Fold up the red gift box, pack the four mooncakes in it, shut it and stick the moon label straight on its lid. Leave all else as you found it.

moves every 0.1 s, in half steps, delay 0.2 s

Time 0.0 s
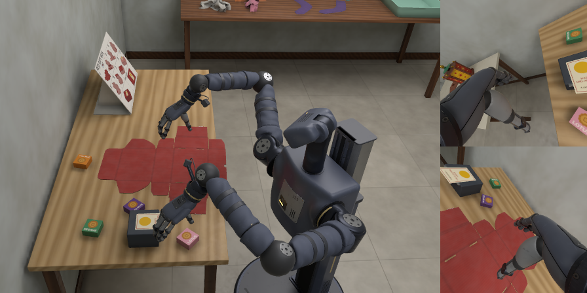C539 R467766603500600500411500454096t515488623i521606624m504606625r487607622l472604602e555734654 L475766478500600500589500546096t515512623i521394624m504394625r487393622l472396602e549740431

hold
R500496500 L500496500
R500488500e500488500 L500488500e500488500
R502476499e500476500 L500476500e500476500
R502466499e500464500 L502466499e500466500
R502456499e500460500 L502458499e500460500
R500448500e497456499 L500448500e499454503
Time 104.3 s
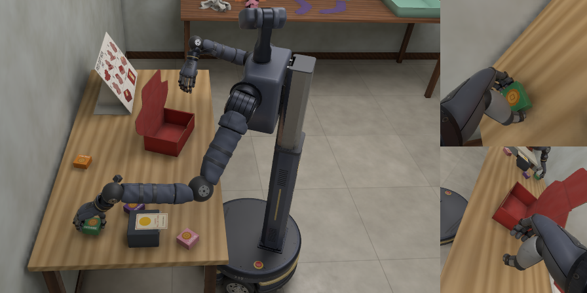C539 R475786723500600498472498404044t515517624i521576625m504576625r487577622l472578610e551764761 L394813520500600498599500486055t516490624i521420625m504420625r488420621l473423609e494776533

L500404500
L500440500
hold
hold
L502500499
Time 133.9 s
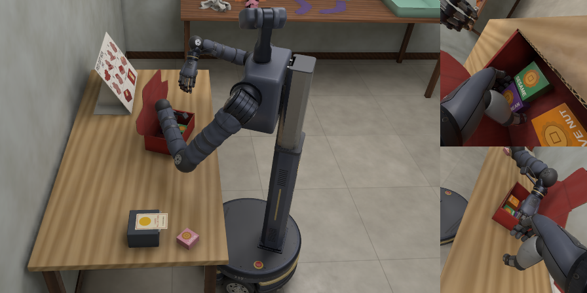C539 R475786723500600498472498404044t515517624i521576625m504576625r487577622l472578610e551764761 L452817677487599503474500404069t515496624i521411625m504413626r487412621l472411609e478786582

hold
Lm501498499
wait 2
Lm500499500
hold
L503478501t500503500i500497500m500496500r500496500l500497499
L506434499m500496500
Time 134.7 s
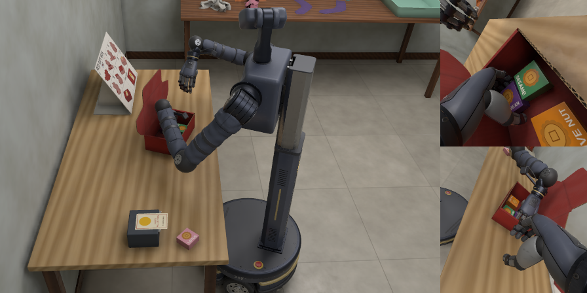C539 R475786723500600498472498404044t515517624i521576625m504576625r487577622l472578610e551764761 L452817677487599503474500403070t515496624i521411625m504410625r487411621l472409609e478786582

L510400496m500496500
L514392496
L511398491m500501500
L502412477500496500500
L494438452500492500500e487486480
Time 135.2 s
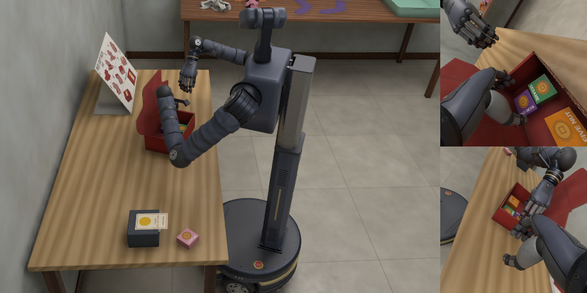C539 R475786723500600498472498404044t515517624i521576625m504576625r487577622l472578610e551764761 L454796676486599504474500404077t515499624i521408625m504406625r487407621l472406608e472782583

L482472422500484500500
L474496401499480498500
L469502392499478498500
L467504393500478500500
L469504397500480500500
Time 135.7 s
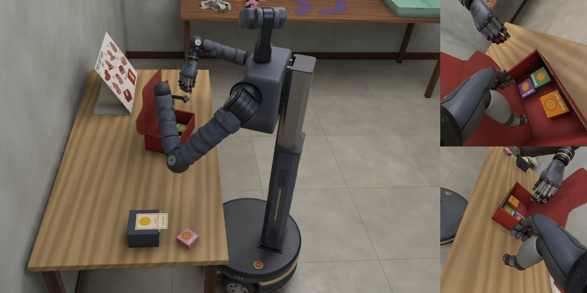C539 R475786723500600498472498404044t515517624i521576625m504576625r487577622l472578610e551764761 L450785658486599502486500401076t515499624i521408625m504407625r487407621l472406607e470779573

L471502396497480499500e534492415
L470502394497478499500
L470504394500478500500
L470504394500478500500
L471502396498480501500
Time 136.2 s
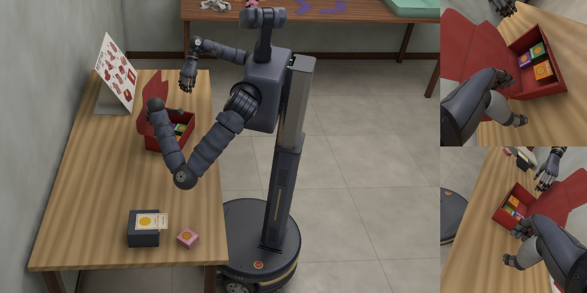C539 R475786723500600498472498404044t515517624i521576625m504576625r487577622l472578610e551764761 L441786629486599499507500400076t515499624i521408625m504407625r487407621l472406607e479777548

L469502397498480501500e547472431
L469502397499478498500e549474439
L471504396499478498500e550472443
L488504397500478500500e560470444
L524506403498480501500e584476446
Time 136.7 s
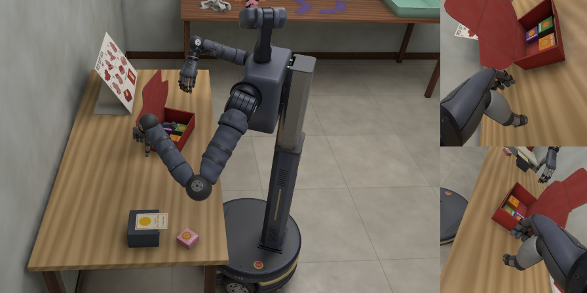C539 R475786723500600498472498404044t515517624i521576625m504576625r487577622l472578610e551764761 L433787600487599497527500404076t515499624i521408625m504407625r487407621l472406607e493770527

L554506408498480501500e605490456
L563506412500480500500e613508477
L563508412499482498500e614522498
L562508410497482499500
L564508409497480499500
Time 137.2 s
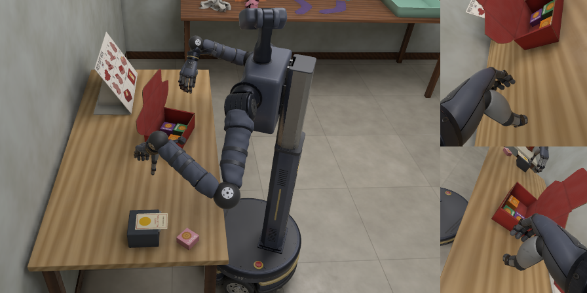C539 R475786723500600498473498404044t515517624i521576625m504576625r487577622l472578610e551765761 L443788574487599495544501410076t515499624i521408625m504407625r487407621l472406607e517766515

L564508409499480498500
L565508411499480498500
L565510411499480498500
L562510410499480498500
L562510410499480498500
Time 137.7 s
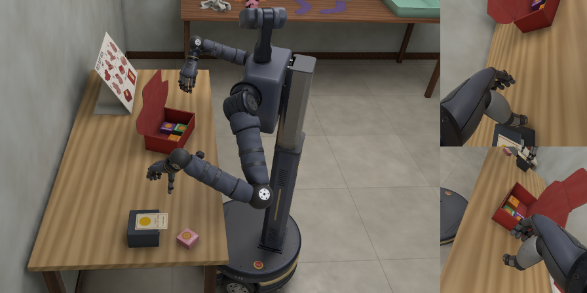C539 R475786723500600498472498404044t515517624i521576625m504576625r487577622l472578610e551764761 L460790549488599492560501420076t515499624i521408625m504407625r487407621l472406607e546772521

L562510410499480498500
L564510409501480497500
L562508410499480498500
L562508410499482498500
L551526426500484500500
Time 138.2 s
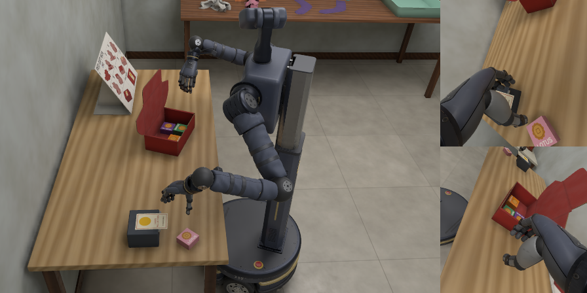C539 R475786723500600498472498404044t515517624i521576625m504576625r487577622l472578610e551764761 L477792524491599490574500433076t515499624i521408625m504407625r487407621l472406607e566772530

L527564460
L507574489
L500544500
hold
hold
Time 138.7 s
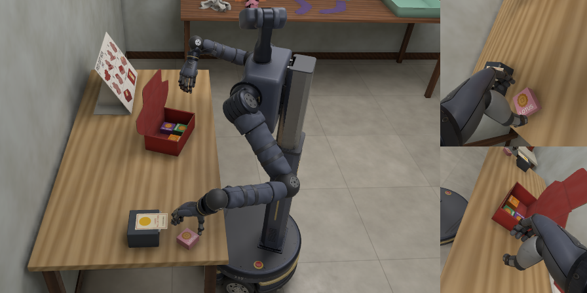C539 R475786723500600498472498404044t515517624i521576625m504576625r487577622l472578610e551764761 L485804512491599489580500439076t515499624i521408625m504407625r487407621l472406607e572773538

hold
L499518498t500495500i500505500m500505500r500506500l500504502
L498536497
L498542497t500495500i500505500m500505500r500506500
L499542498t500495500i500505500m500505500r500505500l500506500
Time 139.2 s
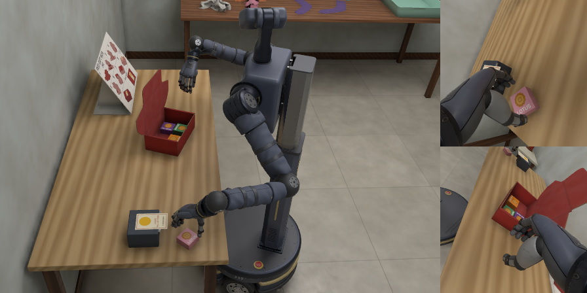C539 R475786723500600498472498404044t515517624i521576625m504576625r487577622l472578610e551764761 L485807511492599489580500439071t515496624i521411625m504410625r487410621l472408608e572774538

L500542500t500495500i500505500m500505500r500505500
L501538502t500496500i500505500m500505500r500505500l500505500
L500522500t500496500i500505500m500505500r500505500l500506500
Lt500501500i499500500m500505500r500505500l500506500
Lt500498500i500501500m499500500r501500500l500503500
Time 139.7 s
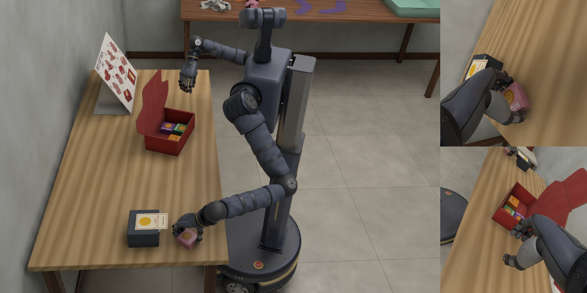C539 R475786723500600498472498404044t515517624i521576625m504576625r487577622l472578610e551764761 L485818511492599489579500439058t515490624i521418625m504417625r487418621l472416609e571777541

Lt500492500i500503500r501500500
Lt500487500i500505500m500501500
Lt500487499i500506499r500501500
Lt500487499i500507500m500504500l500501500
Lt500488499
Lm500504499
L500502500i500507499
hold
L500498500
L500478500
L500452500
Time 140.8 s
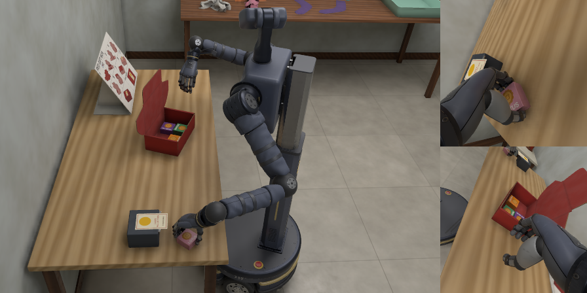C539 R475786723500600498472498404044t515517624i521576625m504576625r487577622l472578610e551764761 L485818511491599489580500439055t515489625i521419625m504419625r488419622l472421609e571777542

L500426500
L500408500
L500398500
L500404500e492476468
L500442500
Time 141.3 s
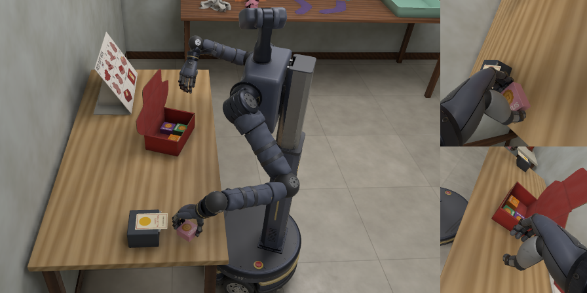C539 R475786723500600498472498404044t515517624i521576625m504576625r487577622l472578610e551764761 L485803511491599489580500439055t515489625i521419625m504419625r488419622l472421609e572773537

hold
L500498500
hold
L496500505
L474500537500508500500
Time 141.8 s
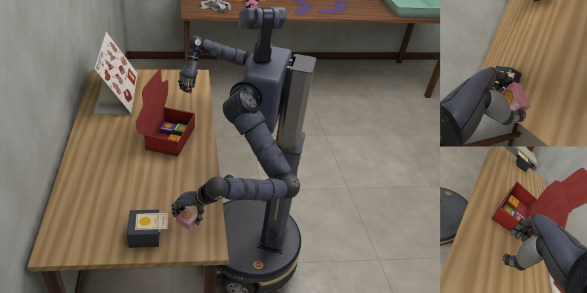C539 R475786723500600498472498404044t515517624i521576625m504576625r487577622l472578610e551764761 L485790511492599489580500439055t515489625i521419625m504419625r488419622l472421609e571769533

L450498571500516500500
L441496586500518500500
L440496589500518500500
L442496588500520500500
L442496588500520500500
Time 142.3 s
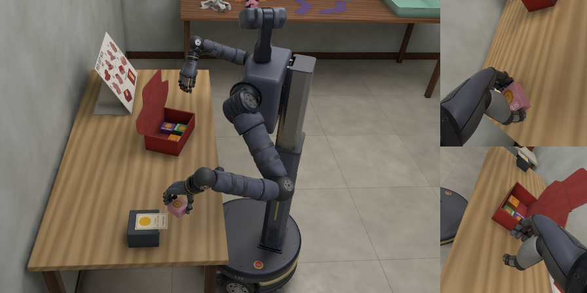C539 R475786723500600498472498404044t515517624i521576625m504576625r487577622l472578610e551764761 L475790526491599490573500431055t515489625i521419625m504419625r488419622l472421609e566770530

L442496588501518502500
L440494589501518502500
L440494589500520500500
L441496586501520502500
L441496586501518502500
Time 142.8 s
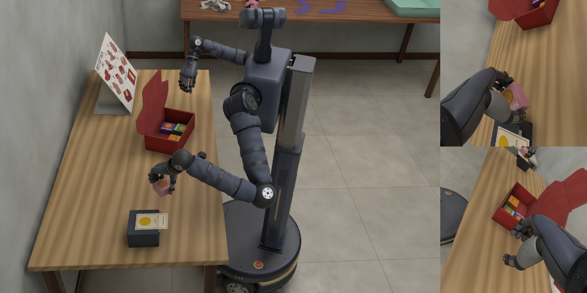C539 R475786723500600498472498404044t515517624i521576625m504576625r487577622l472578610e551764761 L458788551489599491559499419055t515489625i521419625m504419625r488419622l472421609e549771521

L439496587503518501500
L440496589503518501500
L440496589501518502500
L444494584501518502500
L447494578501518502500e401484519
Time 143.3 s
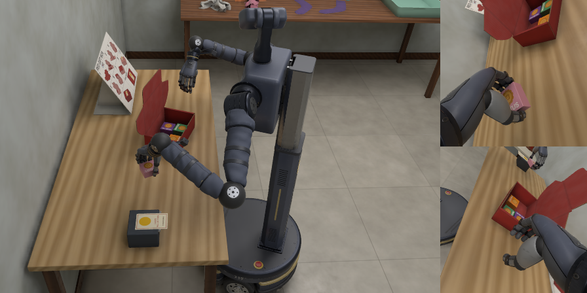C539 R475786723500600498472498404044t515517624i521576625m504576625r487577622l472578610e551764761 L442788575488599493543499410055t515489625i521419625m504419625r488419622l472421609e521764513

L462496583503518501500e414512537
L484496592503522501500e426532551
L507494599501526502500
L521494602501526502500
L529494604503526501500
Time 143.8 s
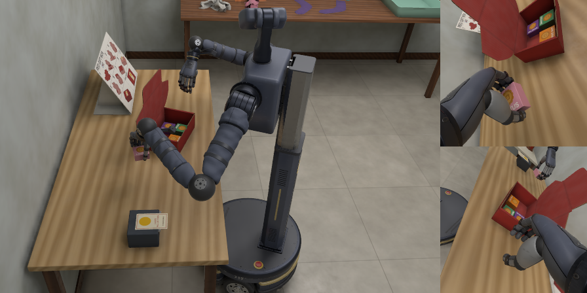C539 R475786723500600498473498404044t515517624i521576625m504576625r487577622l472578610e551764761 L433787598487599495526499403055t515489625i521419625m504419625r488419622l472421609e495762519

L533494602503528501500
L532494600500528500500
L530496601500526500500
L531496603502526499500
L531494603503528501500t501488499m500503500r499502500l500501500
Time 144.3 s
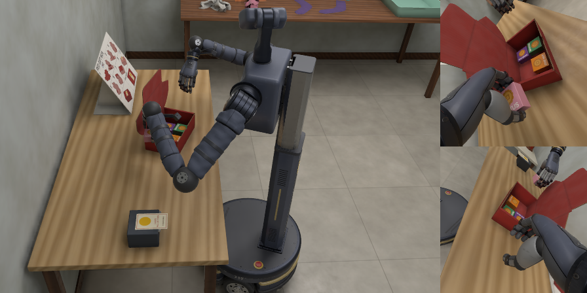C539 R475786723500600498473498404044t515517624i521576625m504576625r487577622l472578610e551764761 L441786626486599499501499400055t515489625i521419625m504419625r488419622l472421609e480771538

L532494600501528502500e465516592
L531496599500526500500
L519524576502520499500
L499562543502510499500
L487588517
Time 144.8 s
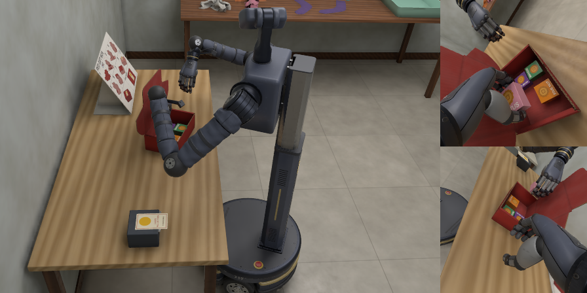C539 R475786723500600498472498404044t515517624i521576625m504576625r487577622l472578610e551764761 L449785653487599503476499403055t516489625i521419625m504419625r487419622l472422609e469775562

L484596505501500502500
L488590500
L496576500
L500560500
L500546500
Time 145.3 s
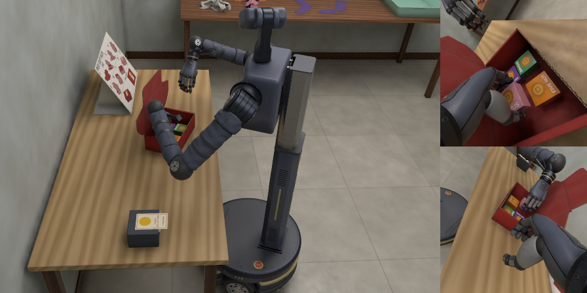C539 R475786723500600498472498404044t515517624i521576625m504576625r487577622l472578610e551764761 L446806657487599503473499404055t516489625i521419625m504419625r487419622l472422609e474781565

L499528498
hold
hold
L503500501t499489499i500506500
Lt499495500i500503500m500501500r500501500
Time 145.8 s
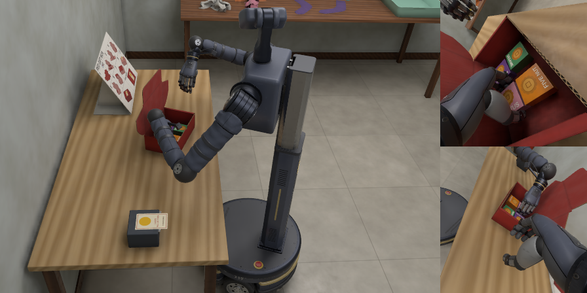C539 R475786723500600498472498404044t515517624i521576625m504576625r487577622l472578610e551764761 L446817657486599503473500404055t516489625i521419625m504419625r487419622l472422609e478784564

Lt500501500i500499500m500499500r500499500
Lt500502500i500498500m500498500r500498500l500498500
Lt500503500i500497500m500497500r500497500l500497500
Lt500503500i500496500m500496500r500496500l500495500
Lt500505500i500494500m500493500r500493500l500488499
Lt499503500
Lm500497500r501496500
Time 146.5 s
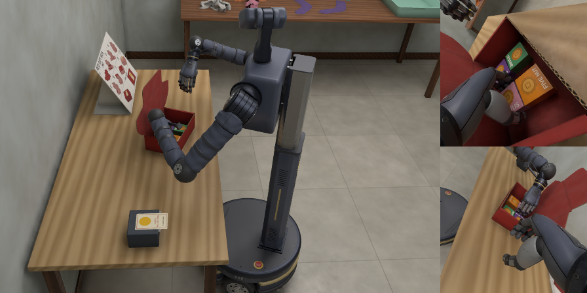C539 R475786723500600498472498404044t515517624i521576625m504576625r487577622l472578610e551764761 L446817657486599503473500404062t516493625i521415625m504416626r487416622l472419609e478784564

hold
Ll500501501
hold
Ll500501500
hold
Ll500499500
Rt500501500i500498500m500499500r500498500l500499500 L500498500i500501500m500502500r500501500l500501501
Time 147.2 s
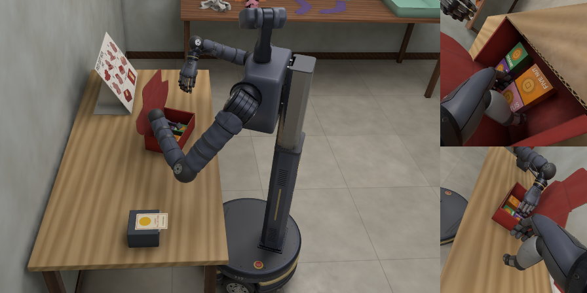C539 R475786723500600498472498404044t515517624i521576625m504576625r487577622l472578610e551764761 L446817657486599503473500404070t515496625i521411625m504411626r488410622l472409609e478784564

R499500494501500502500t500505500i500495500m500496500r500495500l500496500 L503466498t500491500i500510500m500510500r500510500l500508501
R497500483503500505500r500495500 L508420497t500489500i500512500m500512500r500512500l500512501
R495500477503500508500t500504500i500495500m500496500r500494500l501496500 L510392496t500490500i500510500m500505500r500510500l500506500
R494500475503500508500t500504500i500495500m500496500r500494500l501496500 L511388495t500497500m500504500l500503499
R494500475503500508500t500504500i500495500m500496500r500494500l500495500 L511398491503500498500t500497500l500502500e474476507
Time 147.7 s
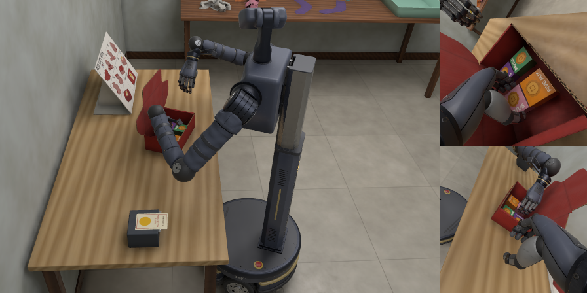C539 R475786721498600499473498404036t515521624i521572625m504573625r487572622l472575610e551765760 L447809657486599504473500404054t515489625i521419626m504420626r488419622l472417610e476782564

R494500475503500508500t500504500i500495500m500496500r500494500l500496500 L508412483509500495500t500499500i500502500m500502500e485484495
R494500475503500508500t500504500i500495500m500496500r500494500l500495500 L504434469520500490500t500500499i500500499
R494500475503500508500t500504500i500495500m500496500r500494500l500495500 L501458452529500487500t500499500i500499500
R494500475504500510500t500504500i500495500m500496500r500494500l500494500 L499472444533500484500i500499500
R494500475504500510500t500504500i500495500m500496500r500494500l500494500 L499474444535498485500
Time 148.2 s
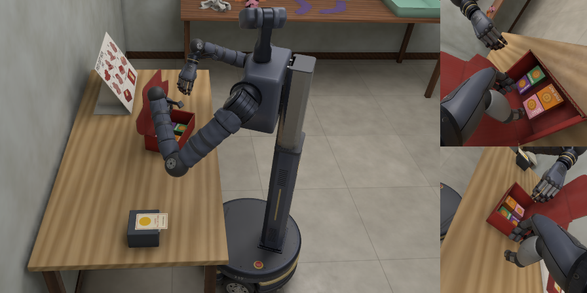C539 R473786715491600501473499404024t515527624i521564625m504566625r487563622l472568610e550767759 L450783654489599511473508404045t515484625i521425625m504423626r488423622l472421610e471776562

R494500478503500508500t500504500i500495500m500496500r500494500l500494500 L500474446535498485500
R494500478503500508500t500505500i500495500m500496500r500494500l500494500 L500476446535498485500
R494500478503500508500t500505500i500494500m500496500l500494500 L498476447534500483500
R495500477503500508500t500505500i500494500m500496500l500494500 L498476447533500484500
R495502477503500508500t500505500m500496500 L500476446534498486500
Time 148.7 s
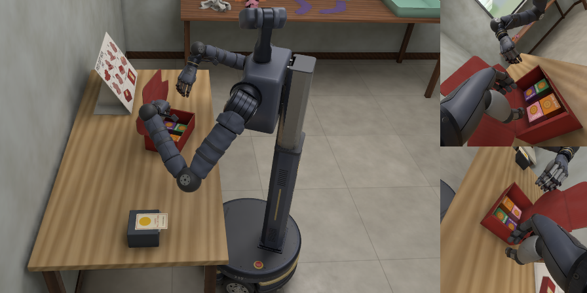C539 R471786709483598504473499404011t515533624i521556626m504560625r487553622l472559610e549769757 L450775640502590543478542412045t515483625i521423625m504423626r488423622l472421610e484780546

R495502477503500508500t500505500m500496500 L501476448535498485500e552524489
R492500476503500508500t499505500m500496500 L491480466528494480500e535522504
R492500476503500508500t500505499m500495500 L478484490520488476500
R494500478503500508500t500505499i500497499m500499500 L468484506514484473500
R494502478503500508500t501508497i500495498m500500499 L468484513513480471500
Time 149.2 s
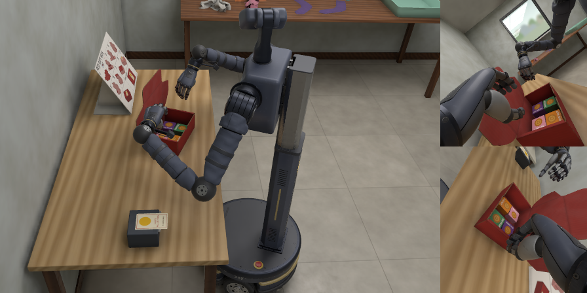C539 R469786702475597507473500404000t515540625i521551626m504554625r487551622l472553610e548771755 L450768628513572569489570429045t515483625i521424625m504423626r488423622l472421610e497785541

R495500477503500508500t500505498i500496498 L467484516512478469500
R494500475503500508500 L467486516512480469500
R492500476503500508500 L467486516511480472500
R494502478503500508500 L466486514511478472500
R497506483501500506500i499496499 L467486516512478469500
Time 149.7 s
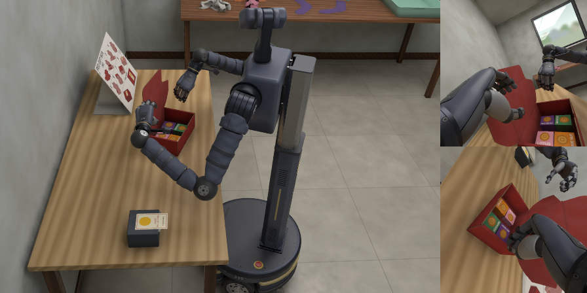C539 R467786696468594509473500404000t515542624i522552626m504552624r487551622l472553610e546774753 L441763631517558580521577440045t515483625i521424625m504423626r488423622l472421610e498787545

R499516491500500504500 L467486516512480469500
R501522497e513514490 L467484516511480472500
R500526500 L467484516511478472500
R500524500 L469486515513478471500
R500524500 L469486515513478471500
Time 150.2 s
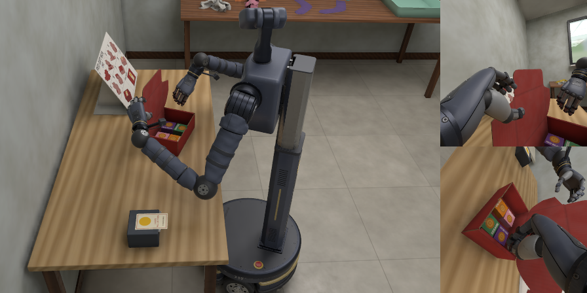C539 R466789693464593510473500404000t515542624i521552626m504552624r487551622l472553610e546777750 L432759635516544588552572455045t515483625i521424625m504423626r488423622l472421610e498789548

R500530500 L482496528508484479500
R500536500 L501512547
R500538500 L512524558
R501540502t501503499i500497499 L514526557
R500542504 L509518541
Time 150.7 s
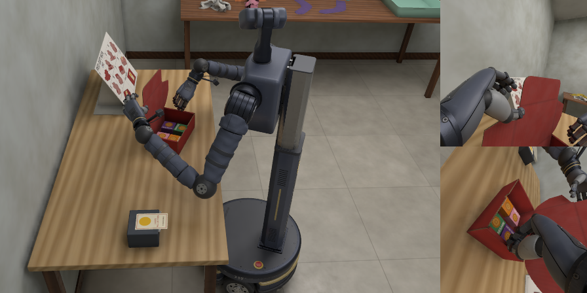C539 R465797692464593510473500404000t514542624i521551626m504552624r487551622l472553610e550779749 L426757643510534593572562470045t515483625i521424625m504423626r488423622l472421610e497790550

Rt502507498i500493498m500499500r500496500l500497500
R497532507t505507498i499488496l501496500 L494504506
Rt506508498
Rt506509498i498487495m500497499
Rt506510497i498486495
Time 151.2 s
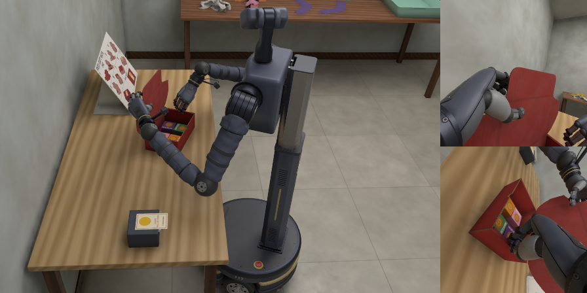C539 R466799692462592510473499404000t510543623i522555627m504553625r487548622l472550610e552779749 L429760651510534593572563470045t515483625i521424625m504423626r488423622l472421610e498792555

hold
R497530507 L491504505
L490506506
hold
hold
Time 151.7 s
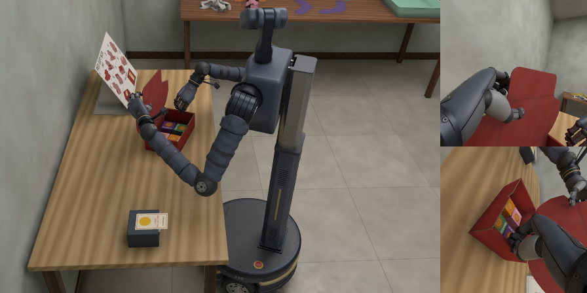C539 R466799692462592510472499404000t510543623i522555627m504553625r487547622l473549610e552779749 L428761651510534593572563470045t515483625i521424625m504423626r488423622l472421610e498792555

hold
L497500502501506513500
L499500503502510529500
L499500503502512534500
L499498503504512533500
L499498503504512533500
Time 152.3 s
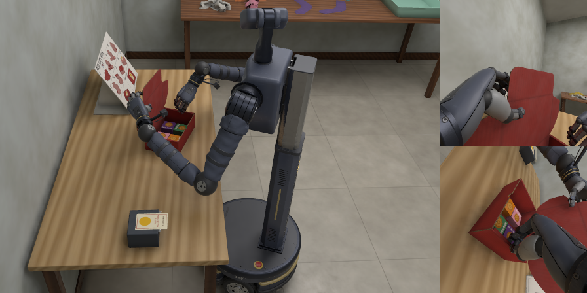C539 R466799692462592510472499404000t510543623i522555627m504553625r487547622l473549610e552779749 L428760651509534593563570468045t515483625i521424625m504423626r488423622l472421610e497793558

L499498503503512536500
L500498504503512536500
L500500504504512533500
L502502503503512531500
L502502503502512534500
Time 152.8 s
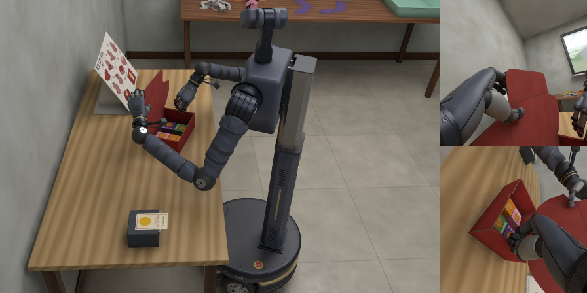C539 R466799692462592510472499404000t510543623i522555627m504553625r487547622l473549610e552779749 L430759651509534594533588465045t516483625i521424625m504423626r488423622l472421610e496795566

L502504503502512534500t497499499
L502504503502514534500t496498499
L505506504502512534500t494498499
L503508505502512537500t492498499
L503510505502512537500
